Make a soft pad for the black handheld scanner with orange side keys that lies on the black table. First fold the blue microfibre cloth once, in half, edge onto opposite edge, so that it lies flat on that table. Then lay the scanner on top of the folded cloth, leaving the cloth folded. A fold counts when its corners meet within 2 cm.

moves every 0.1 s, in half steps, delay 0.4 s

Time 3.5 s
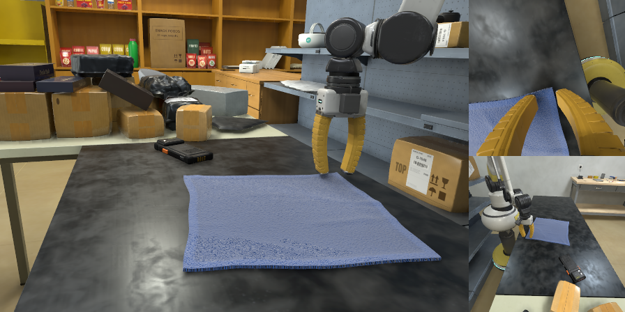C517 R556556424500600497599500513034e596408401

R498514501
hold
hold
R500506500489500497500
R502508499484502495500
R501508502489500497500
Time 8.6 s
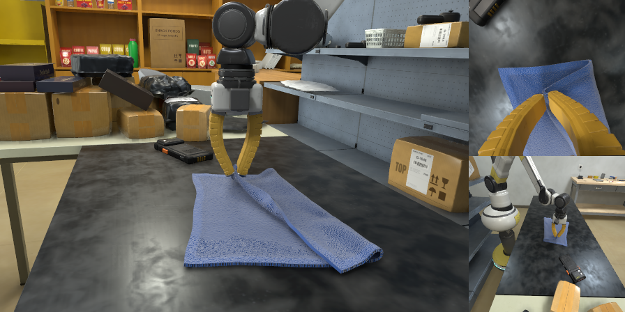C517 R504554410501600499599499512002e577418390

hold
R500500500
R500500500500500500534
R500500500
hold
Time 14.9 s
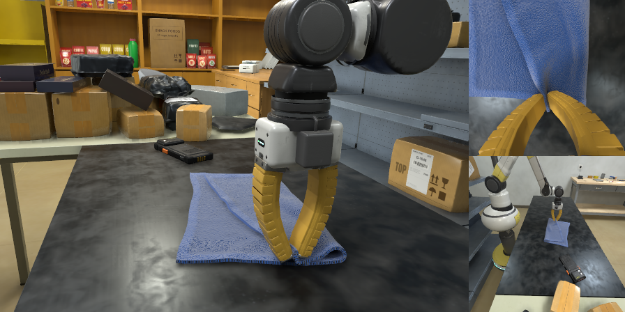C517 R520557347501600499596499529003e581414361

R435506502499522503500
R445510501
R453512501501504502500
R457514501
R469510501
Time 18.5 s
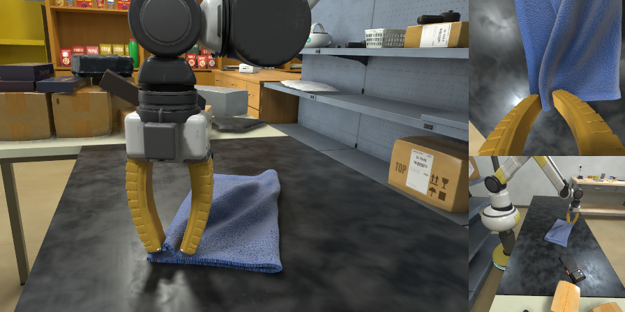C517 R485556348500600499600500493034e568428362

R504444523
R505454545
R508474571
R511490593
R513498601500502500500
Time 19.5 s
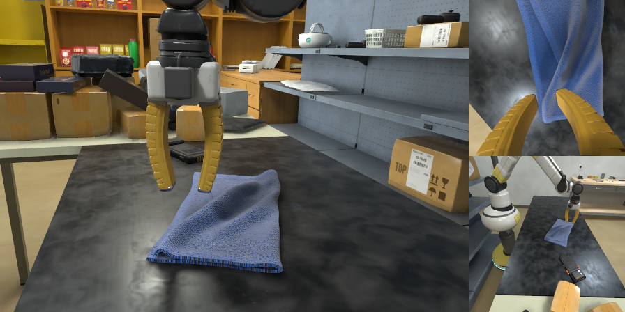C517 R488543372500600499600500493034e576418375

R512500599
R510500588
R509500569
R505500545502502499500
R502500520
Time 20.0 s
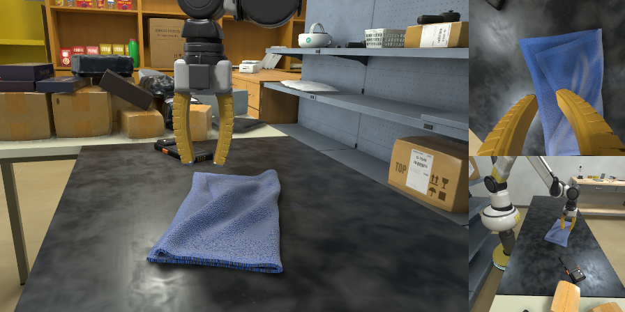C517 R492543398500600499600500492034e577418385

R500500504
hold
hold
R501518497500490500500
R502534495500480500500
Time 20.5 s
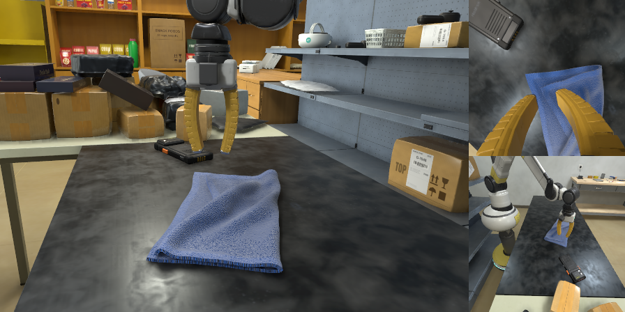C517 R494543414501600499600499491034e577419392

R501540493500476500500
R503540494500476500500
R503534496500484500500
R501526497500494500500
R501522497
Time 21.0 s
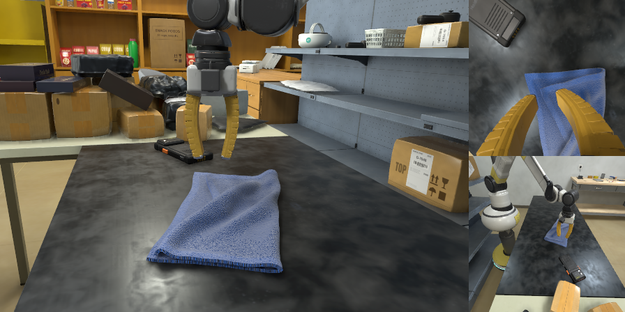C517 R494547414501600499600499498034e576420392

R500520500
R500514500
hold
hold
hold
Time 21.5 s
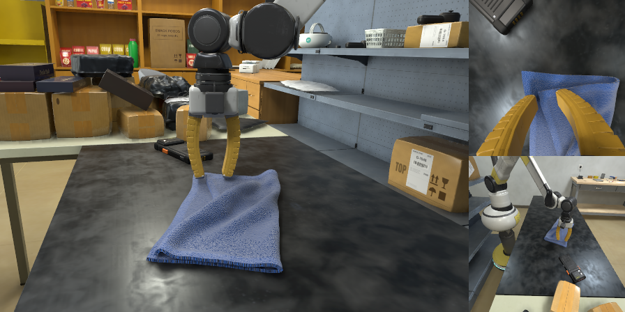C517 R494556413501600499599499510034e571425393

R500500500500500500490
R500500500500500500490
R500502500500500500490
hold
hold
R500500500501500502490
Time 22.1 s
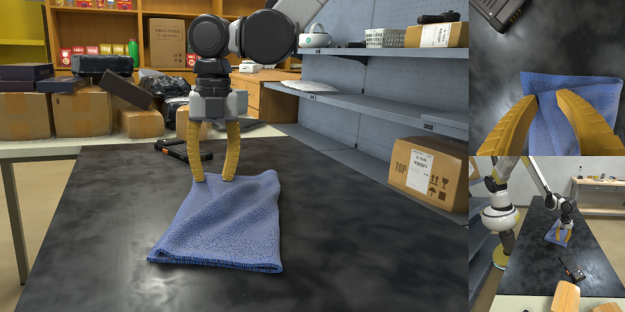C517 R494557413501600499599499510034e571426393

R499500498501500502490
R499500498500500500492
R498502501500500500492
hold
R500500500500500500495
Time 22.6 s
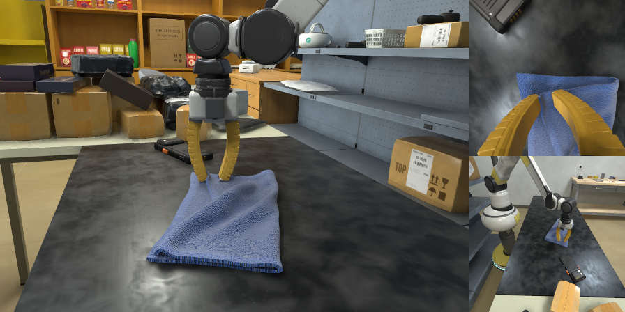C517 R494557413501600500599499510016e571426393

hold
hold
hold
R499498503
R494488510500506500500
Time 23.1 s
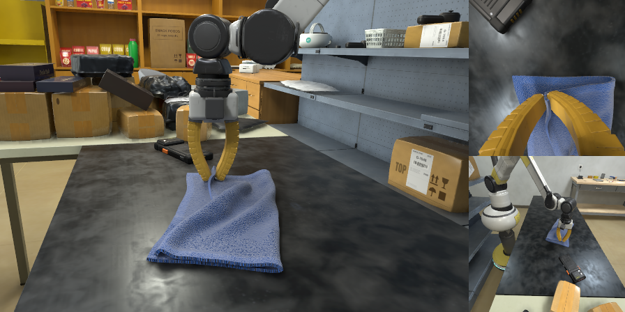C517 R494557413501600500599499510001e571426392

R487480518500512500500
R482488526500522500500
R482502529500530500500
R480510530500522500500
R481512527
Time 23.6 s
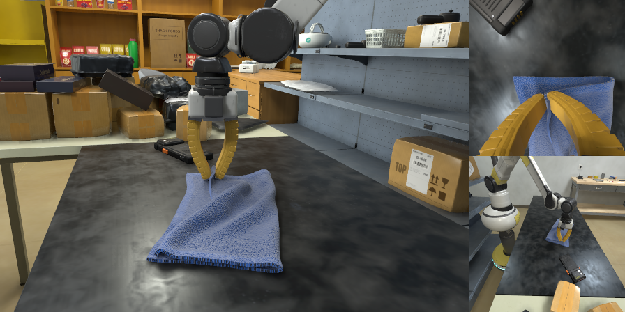C517 R494556414501600500600499509001e571425393

R486508517501502502500
hold
hold
hold
R498480501
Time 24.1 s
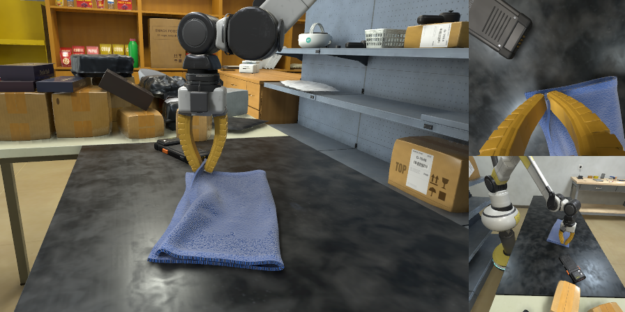C517 R488557422501600499600499491001e569430397

R492464502
R485478506500492500500
R479502512500484500500
R485520511
R495528503
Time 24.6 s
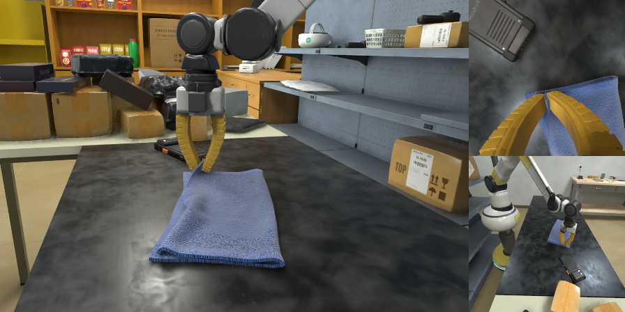C517 R488554422500600500600500491001e570428396

R500520500
R500508500
R502502499500498500500
R500500500
hold
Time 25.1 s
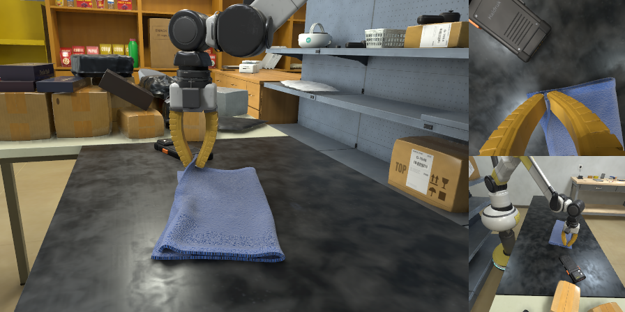C517 R484556424500600500600500498001e567432397

hold
hold
R500500500500500500538
hold
hold
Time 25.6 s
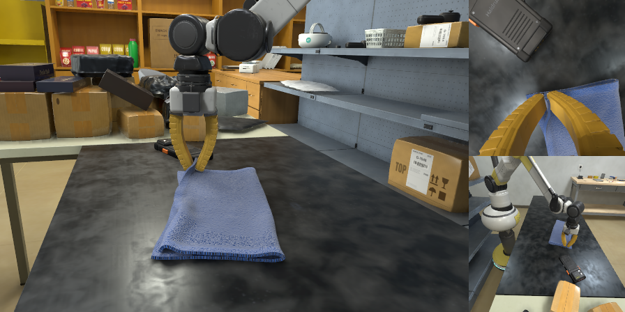C517 R484557424500600500600500499001e567432397

hold
hold
hold
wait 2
R500490500
R500470500
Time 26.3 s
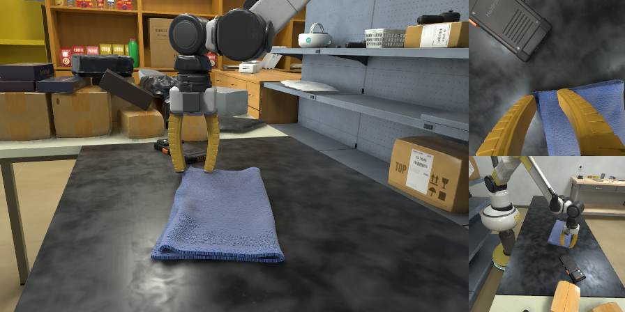C517 R484557424500600500600500499038e567432397

R498456508
R492448518
R490452524
R490460524
R493474520
hold
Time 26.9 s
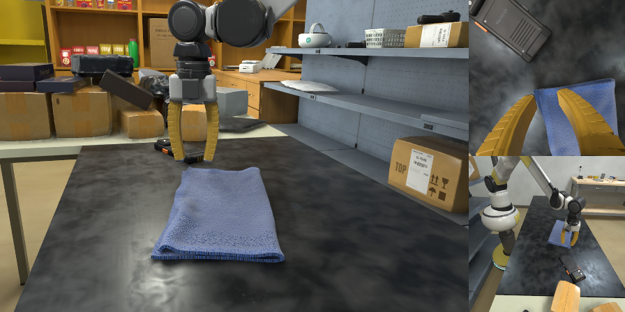C517 R484549425501600500600499499038e569429397

hold
hold
R498500508500492500540
R496500518500482500540
R496502530500474500540
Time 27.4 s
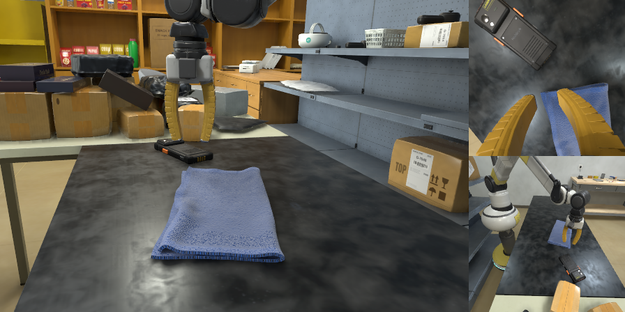C517 R482542430501600500600499499038e572427398

R496502534500468500540
R495502537500466500530
R495502537500464500500
R495502537500464500500
R495502537500464500500
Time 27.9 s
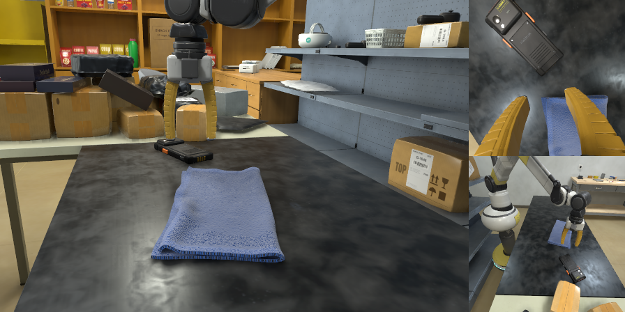C517 R481542434501600500599499514076e571428400

R495502537499466503500
R495502537499468503500
R498500529500474500500
R497500520502482499500
R498500508503490501500
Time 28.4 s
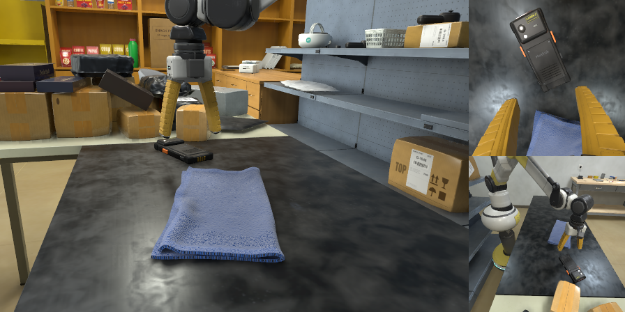C517 R480543445501600499589499546094e570432405

hold
R500500500500500500500
hold
R501504502
R506522506500498500500
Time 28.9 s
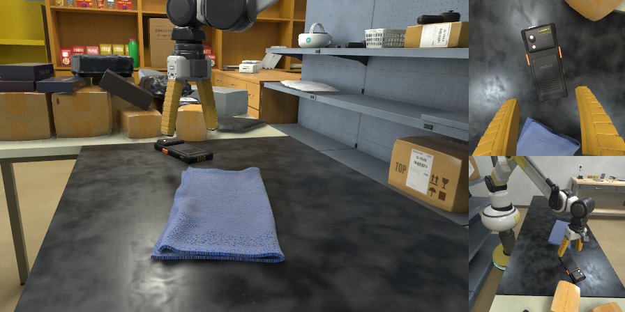C517 R480543450501600500578500562094e569435408

R508542514500494500500
R507554512
R504554507
R501546502
R500536500
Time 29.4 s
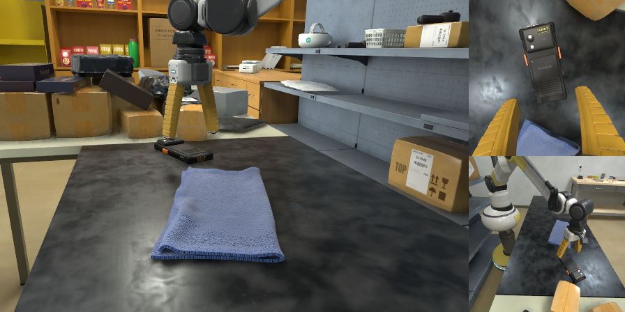C517 R480546451501600500578500563094e569436408

R500520500
R500506500
hold
hold
R500500500500500500460
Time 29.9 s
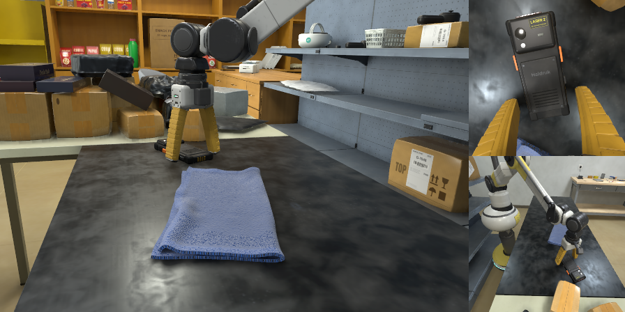C517 R481559453501600500577500564094e566443411

R500500500500500500460
R500500500500500500460
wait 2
R500500500500500500460
R501500502500500500460
R501500502500500500490
R500496500500500500490
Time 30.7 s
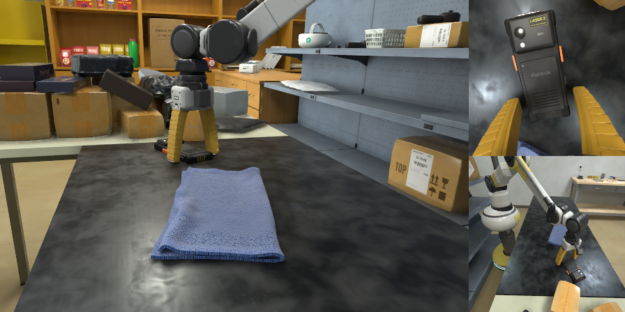C517 R481559453501600500577500564078e566443411

R502474499500500500490
R502450495
R504440482501502502500
R507442464501506502500
R514458439500516500500
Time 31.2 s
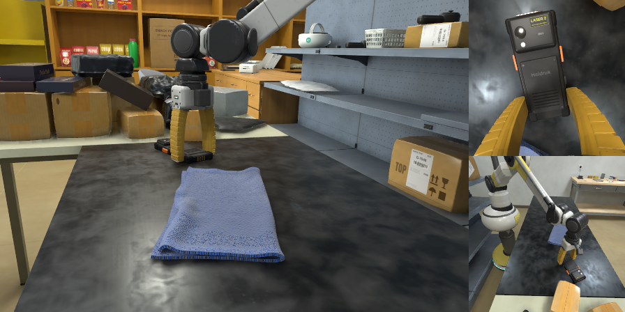C517 R481557453501600499577500564067e566442411

R517480420502526499500
R518494410502528499500
R522498403500528500500
R522500403497526499500
R521502401499526498500
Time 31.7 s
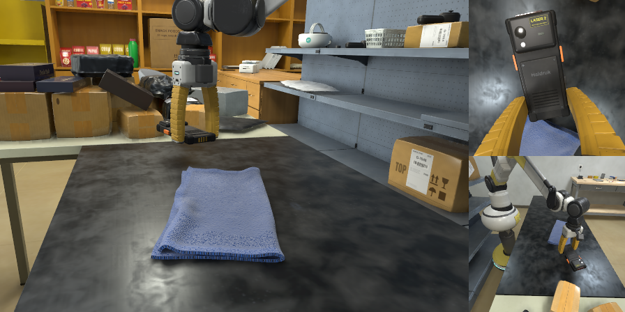C517 R483545442500600499582500557067e571432406

R520502404500526500500
R520500404500526500500
R521500406499526498500
R521502401499526498500
R520500404500528500500
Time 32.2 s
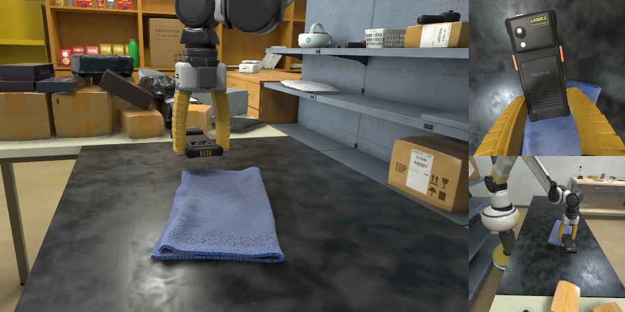C517 R489545413500600500595500531067e575421391

R519502411500528500500
R515506425500520500500
R513508438500510500500
R511510450
R511512457
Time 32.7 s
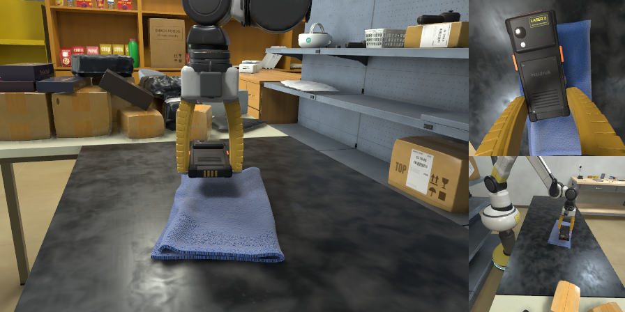C517 R495546387501600500600499505067e577417380

R504506475500500500500
hold
R500498500
R500500500500500500500
hold
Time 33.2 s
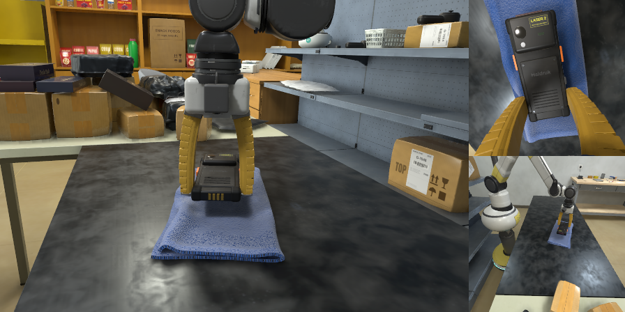C517 R497549374500600500600500500067e577417375

R501508502
R500518500
R500522500
R500522500
R500520500
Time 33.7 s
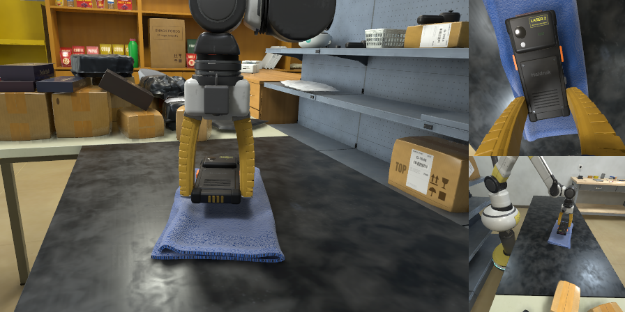C517 R497549374500600499600500500067e577417374

R500518500
R500510500
hold
R502500499
hold
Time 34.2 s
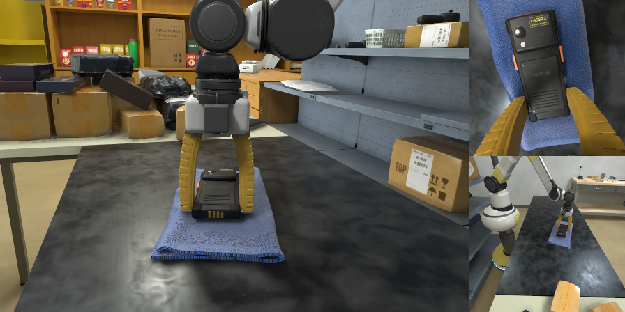C517 R497555374500600499600500500067e573420374

R500502500500500500519
hold
R500500500
hold
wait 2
R500496500
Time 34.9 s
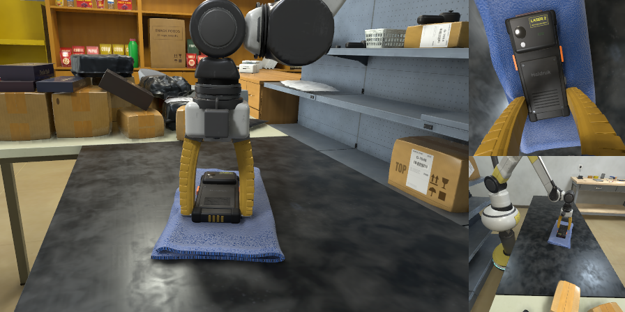C517 R498556374500600499600500500076e573421374

R500478500
R500454500
R500436500
R500424500
R498412501
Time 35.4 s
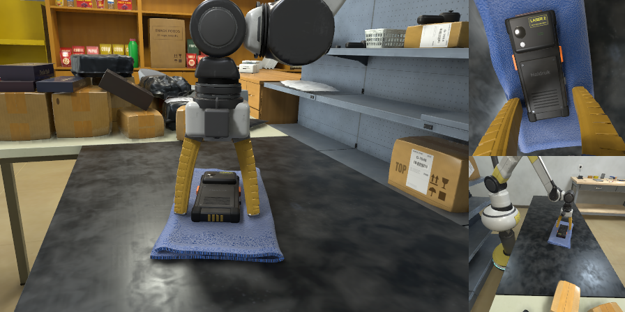C517 R498556374500600499600500500086e573421374

R498404501
R501412502
R501434502
R498462501
R499486498
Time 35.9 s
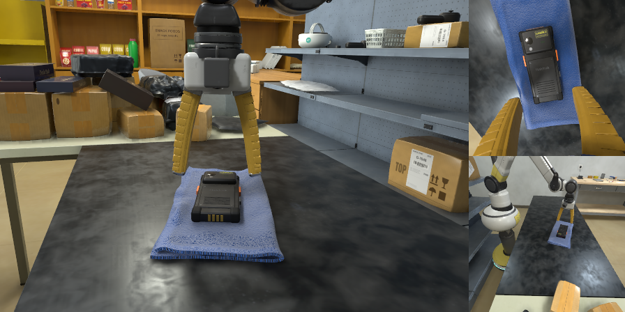C517 R497535374501600499600499500086e586409374

hold
hold
hold
hold
hold
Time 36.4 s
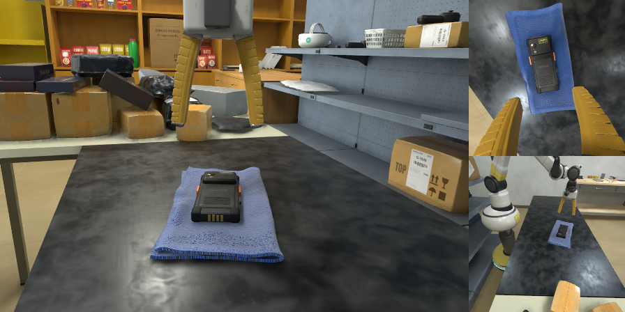C517 R497523374500600499600500500086e591406374

hold
hold
hold
hold
hold
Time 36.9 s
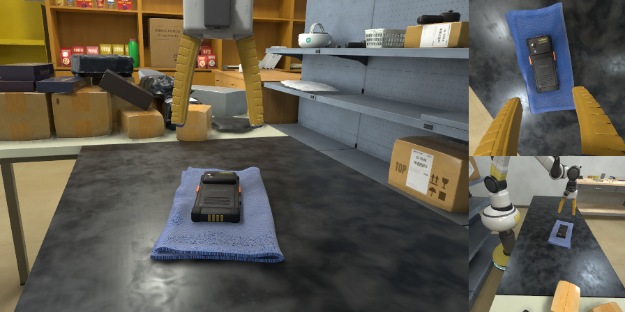C517 R497523374500600499600500500086e591406374

hold
hold
hold
hold
hold
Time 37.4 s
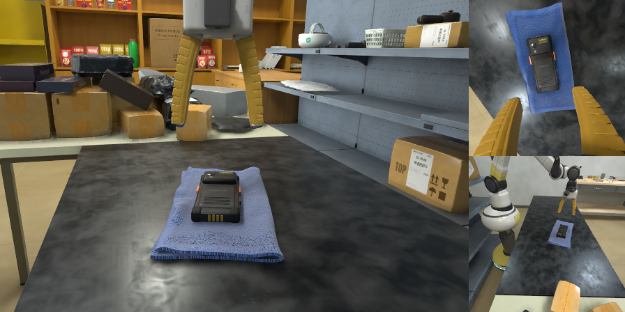C517 R497523374500600499600500500086e591406374

done
